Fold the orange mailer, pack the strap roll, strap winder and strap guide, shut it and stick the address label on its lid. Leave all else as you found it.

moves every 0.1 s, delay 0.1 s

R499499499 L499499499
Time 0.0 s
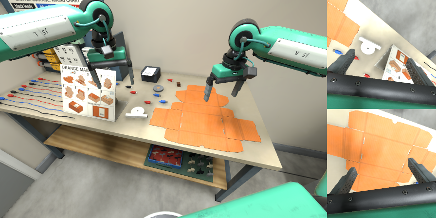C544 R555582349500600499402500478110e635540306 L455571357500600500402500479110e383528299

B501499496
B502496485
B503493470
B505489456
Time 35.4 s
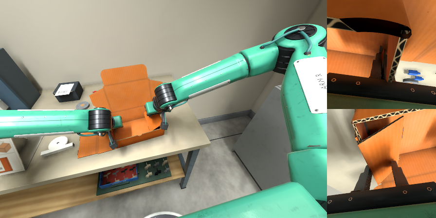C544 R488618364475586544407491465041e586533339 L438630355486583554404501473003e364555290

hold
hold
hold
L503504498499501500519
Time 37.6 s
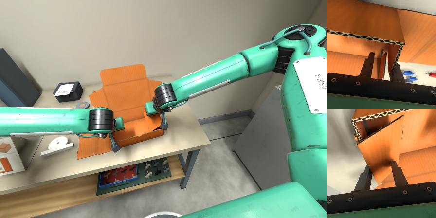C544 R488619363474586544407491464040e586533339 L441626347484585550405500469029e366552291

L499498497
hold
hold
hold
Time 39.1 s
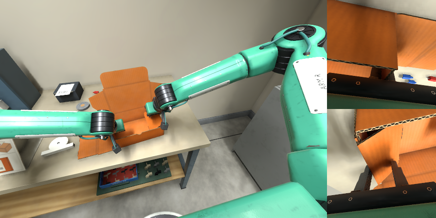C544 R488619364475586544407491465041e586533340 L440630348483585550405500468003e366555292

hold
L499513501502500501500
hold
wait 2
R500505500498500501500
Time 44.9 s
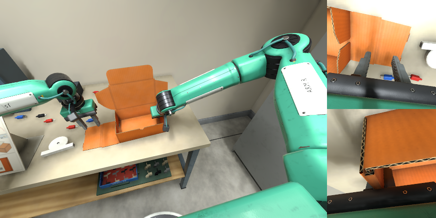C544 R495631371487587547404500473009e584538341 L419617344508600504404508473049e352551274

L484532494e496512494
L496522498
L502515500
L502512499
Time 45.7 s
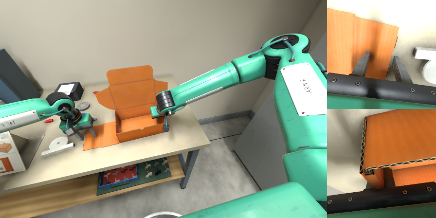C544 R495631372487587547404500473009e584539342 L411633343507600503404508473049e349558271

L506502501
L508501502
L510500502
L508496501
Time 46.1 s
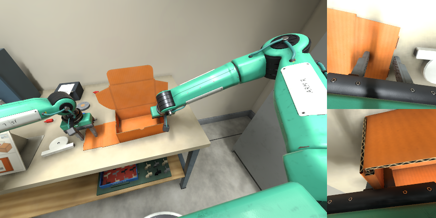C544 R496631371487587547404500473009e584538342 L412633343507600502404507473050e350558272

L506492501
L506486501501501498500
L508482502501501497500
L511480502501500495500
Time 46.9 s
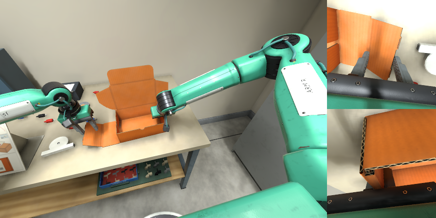C544 R496631372487587547404500473009e585539342 L416622344513599504405514473051e350555271

L519488505503500495494
L504491500509500498500
L485494495515499501460
L464501489517499503460
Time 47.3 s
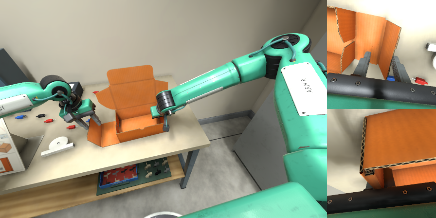C544 R495631371487587547404500473009e584538341 L421615345517598510405519474045e349552270

L452510486517499504476
L462524490516498504500
L481533496513498504500
L498532500508499502500e498510494
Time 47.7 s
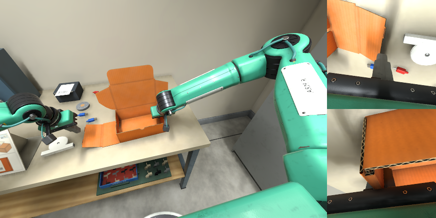C544 R496631372487587547404500473009e585538342 L404620341512593535405521477000e340557249

L507525502503500499500
L510510503501501496500
L510496503502501494500
L511488503503502492500
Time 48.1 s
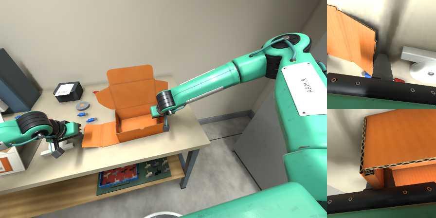C544 R496631371487587547404500473009e584538341 L405631342513590542405523479000e340561248

L513486503503502490500
L518488504503502489500
L523491506503503490500
L523497506503503491500
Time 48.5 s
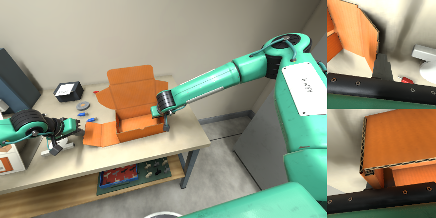C544 R496631371487587547404500473009e585538342 L410626343526585546409538482000e339561246

L521501506503502491500
L520510505
L518515504
L517509503500501498500
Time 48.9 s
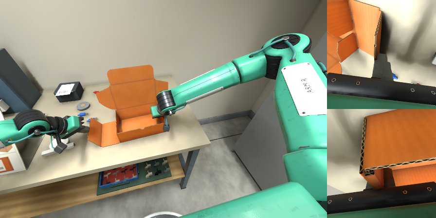C544 R496631372487587547404500473009e585539342 L418623346537579549414549486000e340564250

L511493505501501497520
L505478502502501496500
L507477503502501496540e499491500
Re497501501 L511479504501501497500
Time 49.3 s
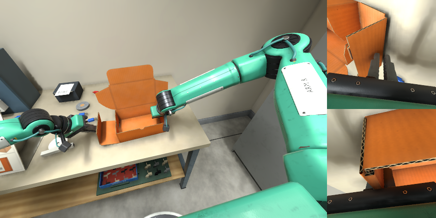C544 R496631371487587547404500473009e584538342 L422622346541577548416553487019e340563249

L516482505501501498517
L520487507
L523491508500500500504
L525494508
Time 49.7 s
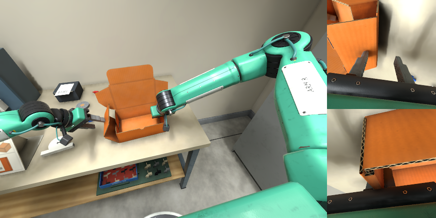C544 R496630371487587547404500473009e584537341 L428614349544575549418556489056e342560254

L524497507
L515499504
L505500501
hold
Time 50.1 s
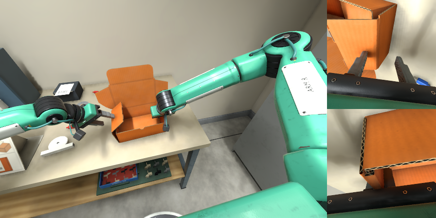C544 R496630371487587547404500473009e584537341 L437613351544575549418555489060e345560262

hold
L512499503500500499494
L522498506501500498487
L523499507500500500500
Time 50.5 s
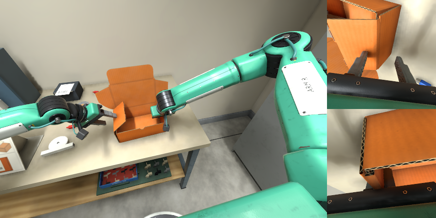C544 R496630371487587547404500473009e584537341 L441612352545574549418557489050e346560264

L518503506499500503500
L512508505498498508500
L506513505497497515500
L502515505497496520500e521487532
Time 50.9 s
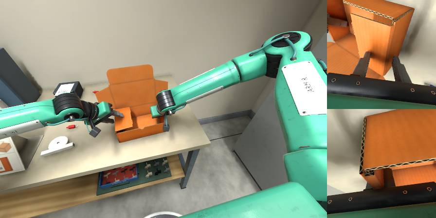C544 R496630371487587547404500473009e584537341 L447614355538579548414549486047e350560272

L500517505498494522495e526486535
L498517505499494523500
L496517505499494522495
L496517505500495520500
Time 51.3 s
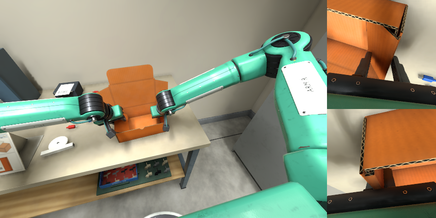C544 R495630371487587547404500473009e584537341 L447621357506587548404519478039e361555286

L497516504500496516495
L497513501500497510500
L496510499500499503490
L493506498500500500483
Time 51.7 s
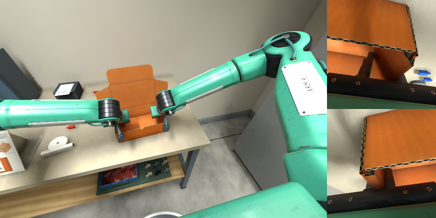C544 R495630371487587547404500473009e583537341 L445627358486586549404499473030e371554296

L493501497499500500490
L494500498500500500490
L494498498
L495499498499500502494
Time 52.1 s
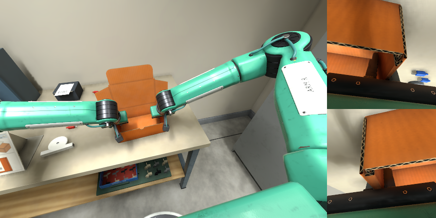C544 R495630371487587547404500473009e583537341 L443628358486586549404500473015e369554295

L495500499499499504500
L496503499499499504500
L495505499499499503500
L495508499499499503500
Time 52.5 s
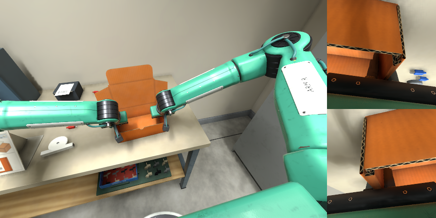C544 R495630371486587547404499473009e583537341 L442628357483586548404496473011e370554295

L495512499499499503496
L496515499499500502508
L496518498499499502490
L496520499500499502497
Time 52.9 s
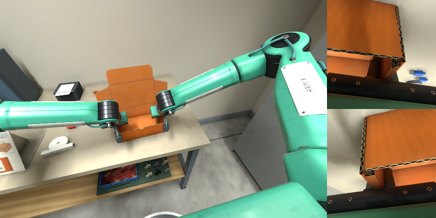C544 R495631372486587547404499473009e583538342 L442629358483587546404495472012e370554296

L496520499501500502500
L496520499
L496518500
L498510501502501501500
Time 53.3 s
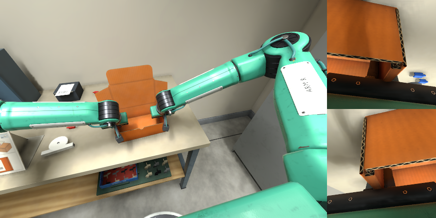C544 R495631372486587547404499473009e583538342 L442630358483588545404496472011e370555296

L499502501503501499500
L499500502504501499500
L499501502504501501495
hold
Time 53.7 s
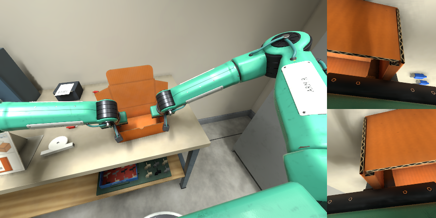C544 R495630371487587547404500473009e584537342 L443629357486588546404499473010e369555295

hold
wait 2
R500500500500500500500 L500500500500500500500
hold
hold
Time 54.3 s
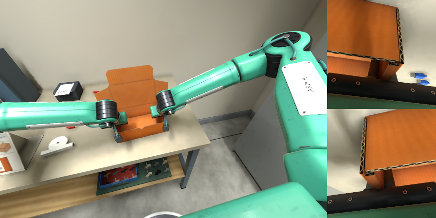C544 R495630371487587547404500473009e584537341 L443629357486588546404499473009e369555294

hold
hold
L499500499501500501500
L499501499502500502500
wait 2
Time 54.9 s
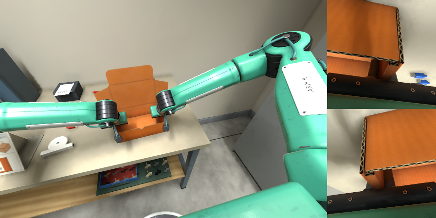C544 R495630371486587547404500473009e584537341 L443629357486588546404499473009e369555294

R501497499500500500513 L499498500502500502513
R501487496 L500489496
R506456479 L507458479
R510429463 L511427465501500500503
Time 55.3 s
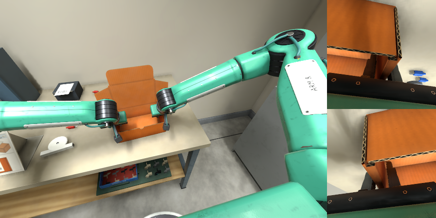C544 R496626369487588546404500473022e585536340 L443625355485587547404498473022e369554293

R509435469500498499500e518462480 L504425475
R504455486498496498506e510474485 L494436496499499500503
R499466497497495498500e508483489 L489444509498498499500
R499468498497494498508e509487490 L487445511498498499506
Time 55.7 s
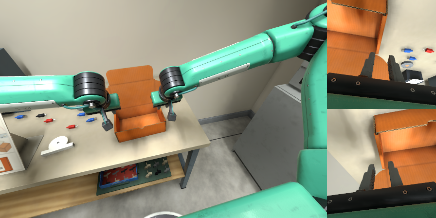C544 R498601360486588545405500469028e593521333 L443595349485587547404498472028e366538288

R501470493496490498500e510489490 L484445510498498499500
R502475491495487497508e510493492 L480449513498498499511
R501481496495486496500e507498496 L470462521497497499500
R501488502494486496508 L460477528495496498512
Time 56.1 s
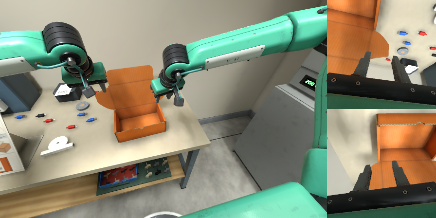C544 R498588358482592535413502451044e597515327 L432571356485589542405499469045e363528281

R501490512494487496500 L455490531495495497500
R501490520494487496506 L454497531495495498512
R501490526495487496500 L454499532495495498500
R501490529496488497506 L454500532495495498512
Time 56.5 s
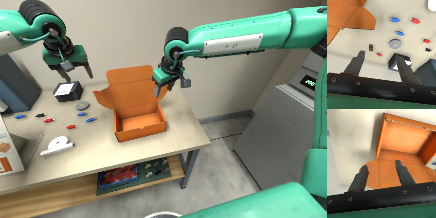C544 R499584364482595524423501436058e599517328 L415568369486593534407500463069e362530280

R501492529496490497500 L454501532495495498500e508503511
R500492529497490497504 L455503532495495498510
R501492526497491497500 L458513529496495498500
R501493522497493498500 L463526526496496498504
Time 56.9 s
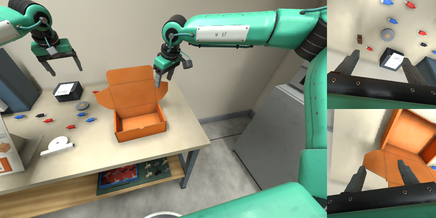C544 R499581377483597515434500425068e595521331 L395570384488596525410500456091e365532284

R501495516498495499500e489502505 L472540519497497499500
R501497511499496499500 L483551512499498500500
R500497504 L488556508499499500500
R500498500501500500503 L490555506499499500504
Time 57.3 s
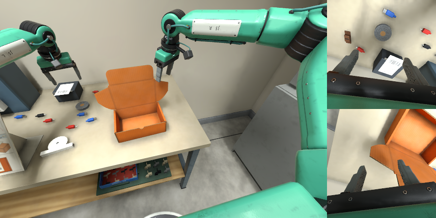C544 R500579384483598510440498420068e591522333 L384589392489597520412500452095e367541289

L492548505500499500500
L493540504500499500500
R501499499500500500500 L495530503
L497521501
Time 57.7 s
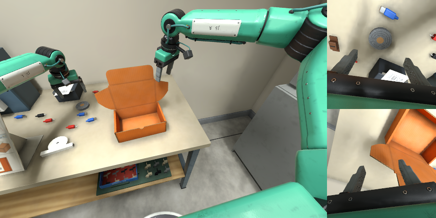C544 R500579384483598511440499420071e591522333 L380609394489598518413499451099e368551292

L499510500500500500500
hold
hold
hold
L500499499
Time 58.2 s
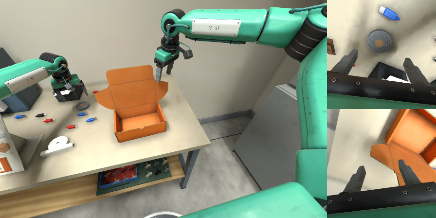C544 R500579384484598511440499420071e591522333 L379614395489598518413500451099e368554293

hold
hold
L500498499
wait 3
L503520502
L505539504500499499500
L504539503
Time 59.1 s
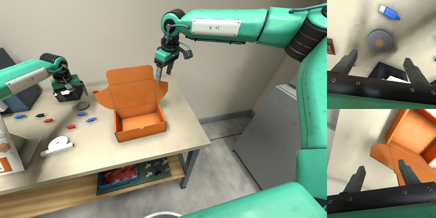C544 R500579384483598511440499420071e591522333 L380617396489598518413500451099e368556294

L501526500500500500500
L500516499
L501509499
L501503499
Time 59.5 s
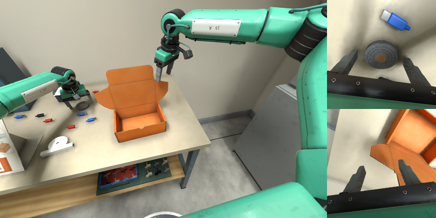C544 R500579384484598511440499420071e591522333 L381630396490598518413500450099e370562295

hold
hold
L500499499500500500489
hold
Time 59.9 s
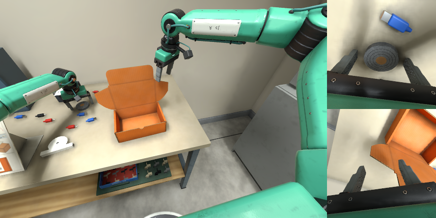C544 R500579384484598511440499420071e591522333 L381631397490598518413500450099e370563295

L501499499
hold
L501499499500500500478
hold
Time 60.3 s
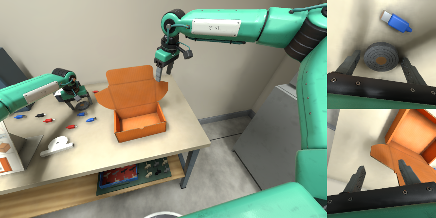C544 R500579384484598511440499420071e591522333 L381632397490598518413500450071e371563295

hold
hold
L500499499500500500494
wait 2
L501484499
L502468498
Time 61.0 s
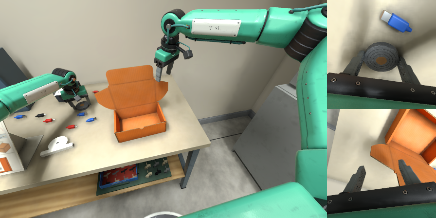C544 R500579384484598511440499420071e591522333 L381629396490598517413500450070e370562295

L507453493e497474496
L513445486e493472491
L516440484500501500500e494473492
L517441484e497473493
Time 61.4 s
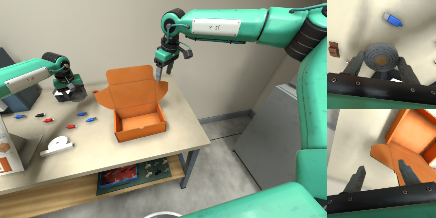C544 R500579384483598511440499420071e591522333 L384610393490598518413500451070e368553292

L516441484
L517441484500501500500
L517441484
L516442484
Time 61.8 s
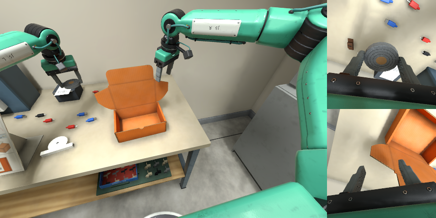C544 R500579384484598511440499420071e591522333 L392584386490598519412500452070e366541288

L519443482499501500500
L523447479
L531459471500502500500e502479492
L538472463e498483489
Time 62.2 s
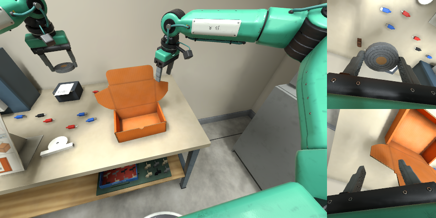C544 R500579384484598511440499420071e591522333 L401561377490598518412500453070e367530285

L542486459500502500500e496490490
L544496457499502499500e496494492
L545500457499502499500
L546500457500502499500
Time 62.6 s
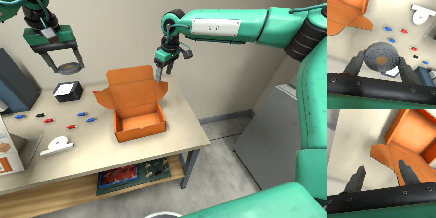C544 R500579384483598511440499420071e591522333 L419555359491598519410500456070e365524280

L546499457500502499500
L546500456499502500500
L547500457499502500500e511488505
L548500461499503499500e516485508
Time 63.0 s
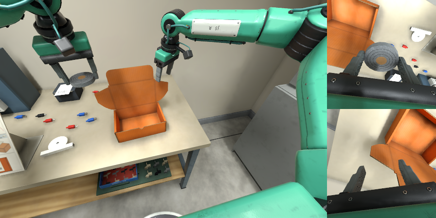C544 R500579384484598511440499420071e591522333 L438556340491598519409499459070e366521279

L552499477499504499500
L555500498500504499500
L550502523500505500500
L541503541500505500500e541501532
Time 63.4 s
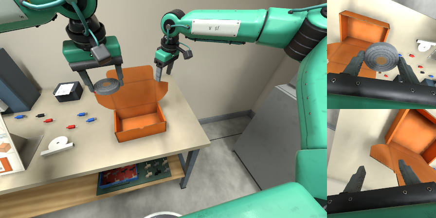C544 R500579384483598511440499420071e590522334 L463556336492598519406499465070e382514290

L534514545500505499500e537508530
L529528540501504499500e531516528
L521542530501503500500e521523524
L513553520501502500500e511528519
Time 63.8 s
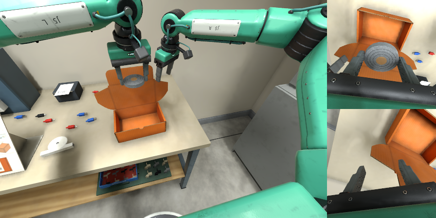C544 R500579384483598511440499420071e590522333 L476564351493598519405499470070e394517300

L509559514501502499500e505531516
L507560511e505532515
L506552509e506529513
L505543507501501500500e508524511
